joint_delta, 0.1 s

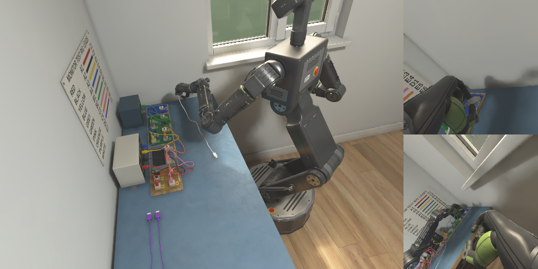R joints -35 13 7 131 93 -50 9, 278 -84 130, 0 100 -9, 100 0 -1, 9, tips 18 30 106, 18 64 108, 7 44 74, -10 40 66, -21 39 60. L joints 34 36 -42 101 -4 -64 56, 609 246 99, 44 15 -88, -88 -13 -46, 4, tips 19 -33 107, 18 -59 109, 6 -45 63, -10 -43 56, -22 -42 51. Torso joints 427. Base. Camera -451 1067 898, 56 -52 -65, -72 -69 -9

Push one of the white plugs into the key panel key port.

R500500500500500500500501i500500500m500500500r500500500l500500500 L559520446442528557371496t503476484i505521484m500500500r500500500l500500500 B500500500
